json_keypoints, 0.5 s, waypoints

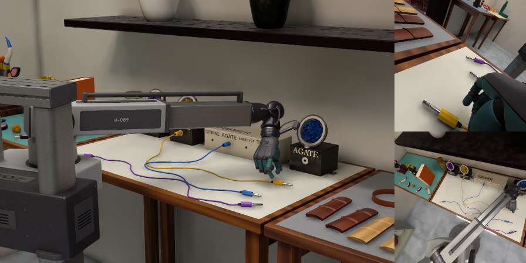R 493 -559 25, -2 -21 -98, -100 8 0, 20, tips 16 20 105, 17 75 105, 6 36 86, -9 31 79, -18 32 70. Base. Camera -1407 -1095 674, 89 38 -24, 39 -92 -1
{"arm": {"points": [494.5, -533.8, 142.3, 512.7, -561.0, 25.1, 472.5, -558.0, 25.1], "thumb": [16.4, 20.5, 105.2], "index": [17.1, 75.5, 105.1], "middle": [6.2, 36.1, 86.5], "ring": [-8.7, 31.5, 78.6], "little": [-18.0, 32.2, 70.1]}, "base": [0.0, 0.0, 0.000]}

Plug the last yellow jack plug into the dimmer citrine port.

{"arm": {"points": [489.4, -540.2, 133.5, 506.2, -567.9, 16.4, 467.6, -564.2, 16.4], "thumb": [17.4, 21.5, 104.1], "index": [17.1, 73.5, 105.1], "middle": [6.2, 36.0, 86.0], "ring": [-8.7, 31.3, 78.1], "little": [-17.8, 32.7, 70.5]}, "base": [0.1, 0.0, 0.000]}
